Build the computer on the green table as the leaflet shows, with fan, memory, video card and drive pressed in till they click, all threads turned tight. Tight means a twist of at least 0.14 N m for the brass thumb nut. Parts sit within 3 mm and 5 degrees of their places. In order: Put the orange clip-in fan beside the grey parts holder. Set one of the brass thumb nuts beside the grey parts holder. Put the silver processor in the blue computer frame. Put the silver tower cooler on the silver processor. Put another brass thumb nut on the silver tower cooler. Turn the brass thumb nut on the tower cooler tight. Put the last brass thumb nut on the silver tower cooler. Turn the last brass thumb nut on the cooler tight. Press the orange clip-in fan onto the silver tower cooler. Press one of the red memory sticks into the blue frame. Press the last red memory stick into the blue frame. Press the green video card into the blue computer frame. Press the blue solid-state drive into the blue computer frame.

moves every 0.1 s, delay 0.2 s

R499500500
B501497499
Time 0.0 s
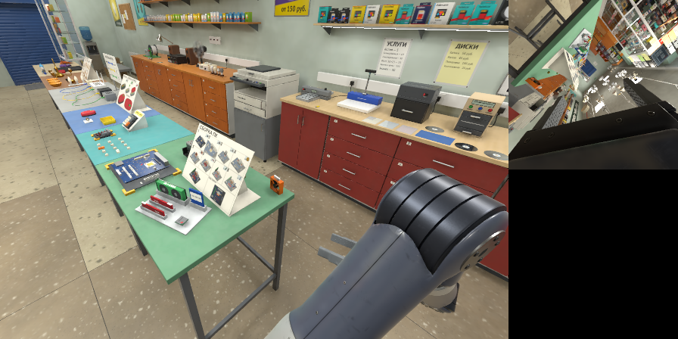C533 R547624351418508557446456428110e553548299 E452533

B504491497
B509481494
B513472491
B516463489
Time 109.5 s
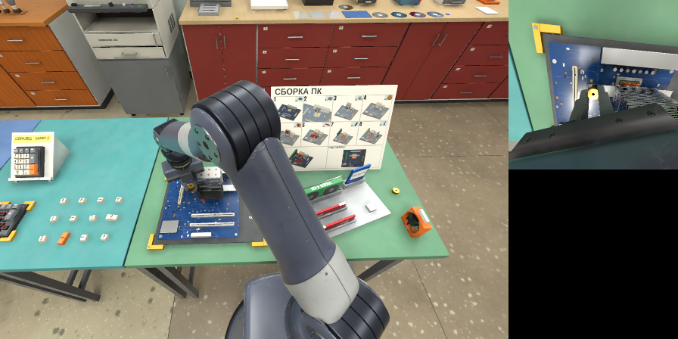C552 R448662357500600500595500532020e495551309 E500552

R501498498500555499500
R501498498500555500500
R501498498500554500500
R501498498500555500500
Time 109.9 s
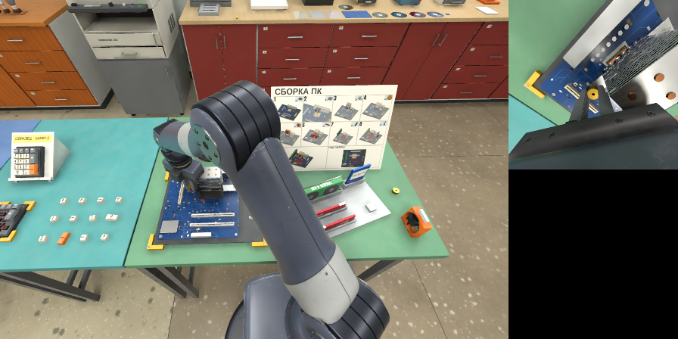C552 R448662357500600500581500442019e495551309 E500552

R500498499500555500500
R500498499500554500500
R500498499500554500500
R500498499500555500500
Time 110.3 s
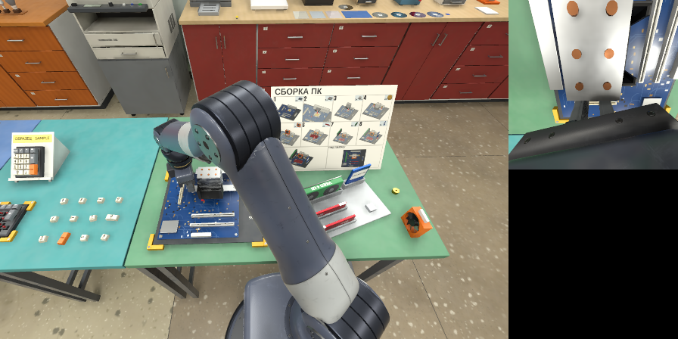C552 R448662357500600500522500402019e495551309 E500552

R500498499501542500500
R500498499501520500500
hold
R500498499500500500500
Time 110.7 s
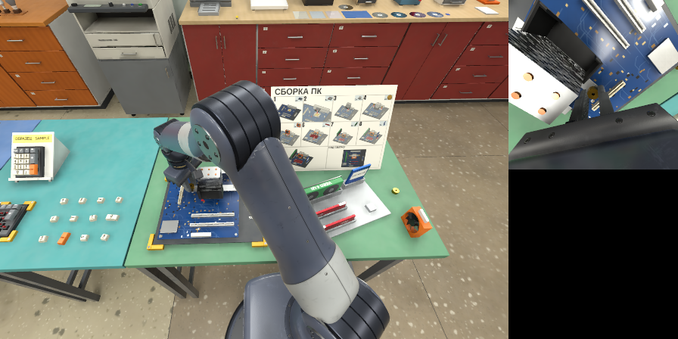C552 R448662357500600500449500414019e495551309 E500552

hold
hold
R501498499500500500510
hold
hold
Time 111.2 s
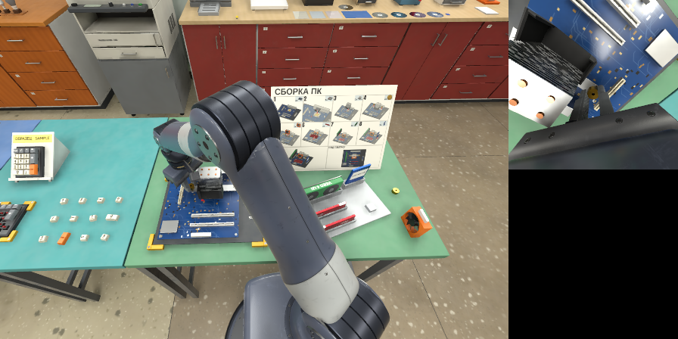C552 R448662357500600500444500417019e495551309 E500552

hold
R501500499500487500500
R501500499500465500500
R501499499500450500500
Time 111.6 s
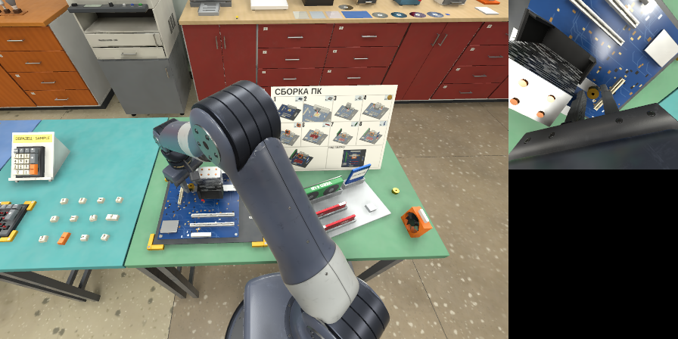C552 R448661357500600500447500415029e495551309 E500552

R501499500500446500500
R501499500499446500500
R501499500499445501500
R501499499500445501500
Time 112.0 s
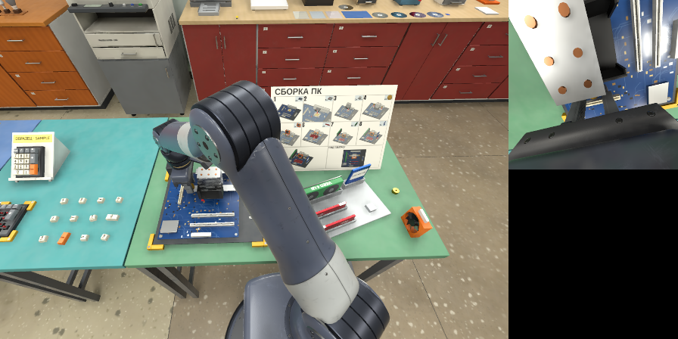C552 R448661357501600500518500402029e495551309 E500552

R501499499500446500500
R500499499500446500500
R500500500500446500500
R501500499500445500500
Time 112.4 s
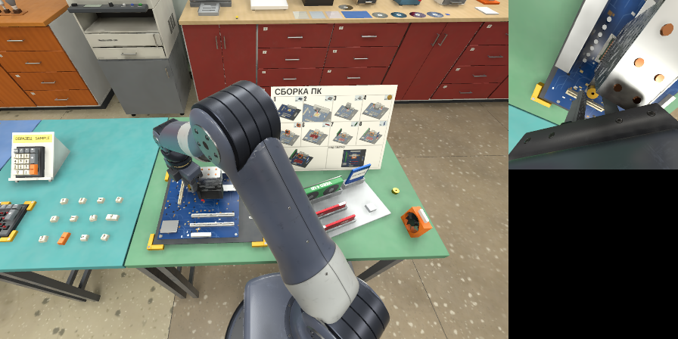C552 R448661357501600500585499447029e495551309 E500552

R501499499499445500500
R501499499499446500500
R501499500500445501500
R501499500500446501500
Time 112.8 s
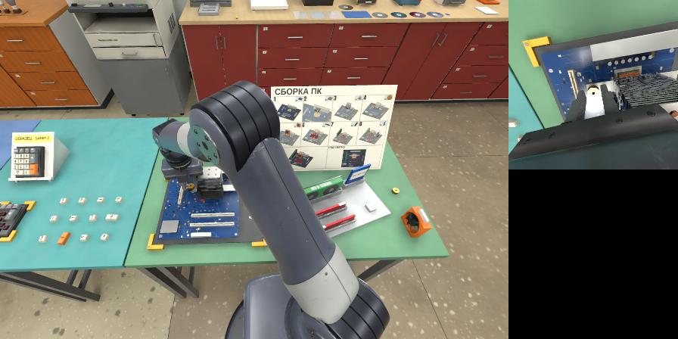C552 R448661357501600500596499528029e495551309 E500552

R501499499500446500500
R501500499500445500500
R501499499500445500500
R501499500500446500500
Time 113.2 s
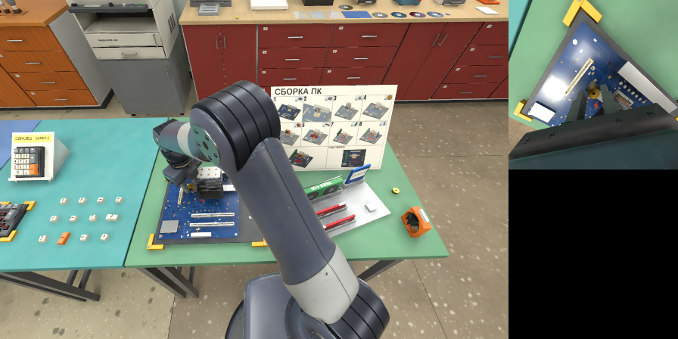C552 R448661357500600500544500590029e495551309 E500552

R501499500500446500500
R501500499500446500500
R501499499500445500500
R501499499499445500500
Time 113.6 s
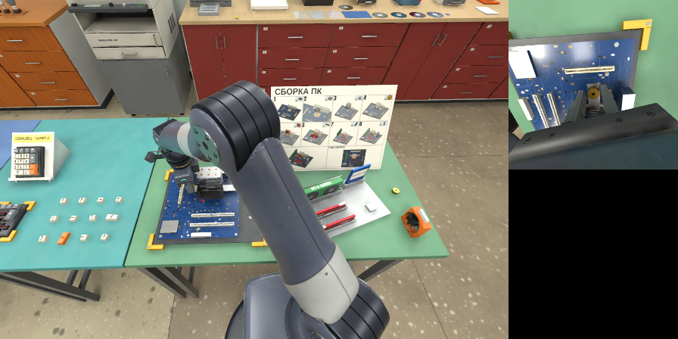C552 R448662357501600500454500589029e495551309 E500552

R501499500499446500500
R501500500500446501500
R501499499500445501500
R501499499500445500500
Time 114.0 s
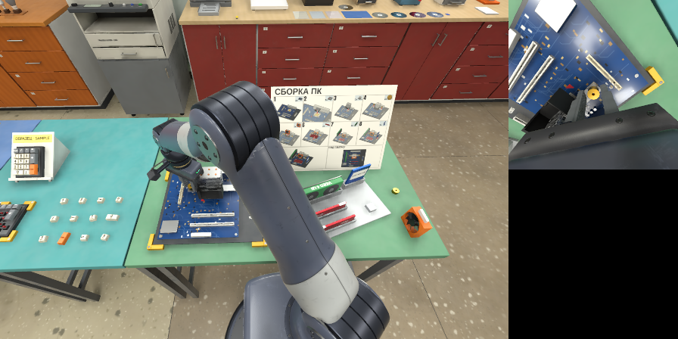C552 R448662357501600500406501535029e495552309 E500552

R501499500500445500500
R501499500500458501500
R501499499500480501500
hold
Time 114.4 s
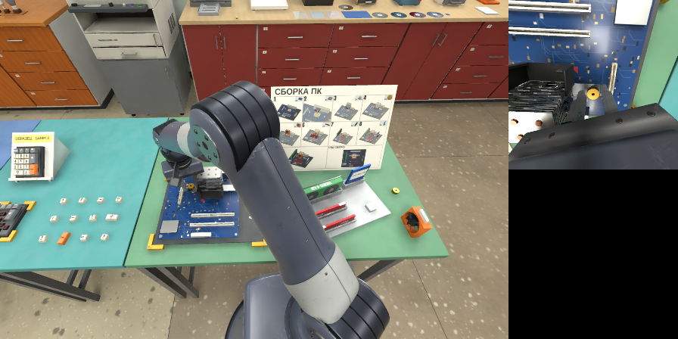C552 R448662357501600500410501456029e495551309 E500552

hold
R501499500500501500471
hold
hold
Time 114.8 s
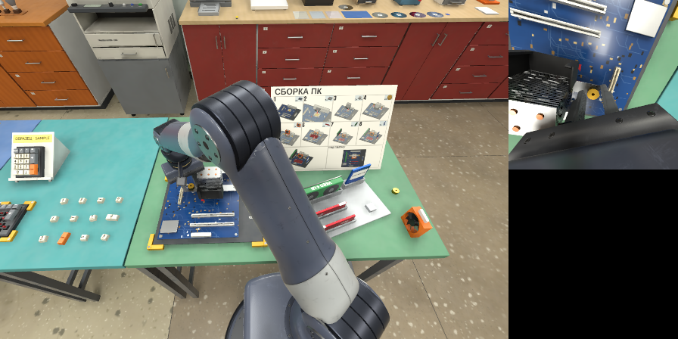C552 R448662357500600500415500447029e495551309 E500552

hold
R500500499500512500500
R500500499500534500500
R501500499500550500500
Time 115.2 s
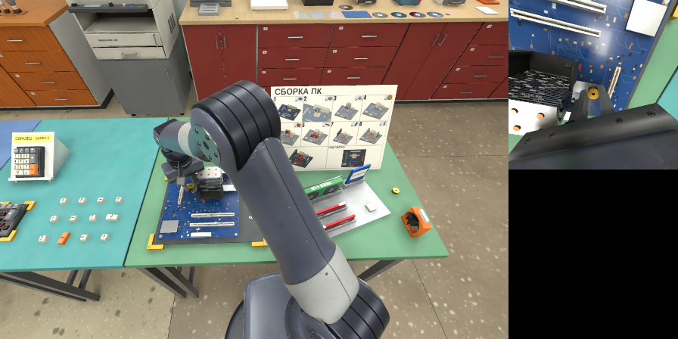C552 R448661357500600500413500450021e495551309 E500552

R501500499500554499500
R501500499500555499500
R501500499501555499500
R501500499500554499500
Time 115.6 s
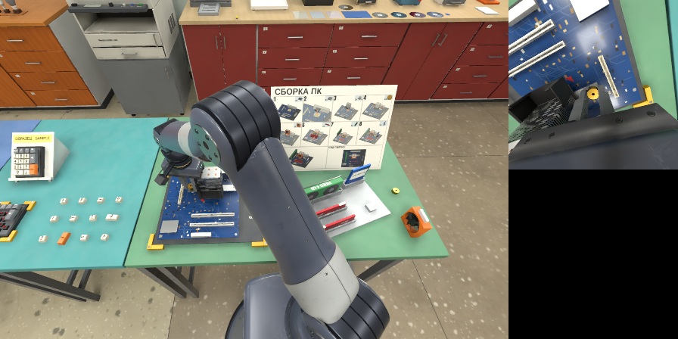C552 R448661357500600500402500521021e495551309 E500552

R501500499500554500500
R501500499500554500500
R501500499500555500500
R501500499500554500500
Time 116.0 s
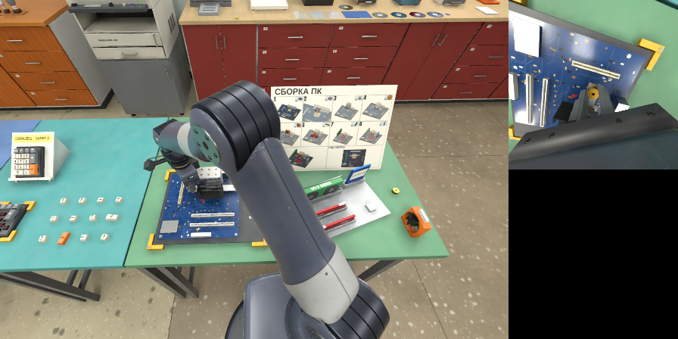C552 R448662357500600500450500587021e495551309 E500552

R501500499500554500500
R501500499500555499500
R501500499500555499500
R501500498500555500500
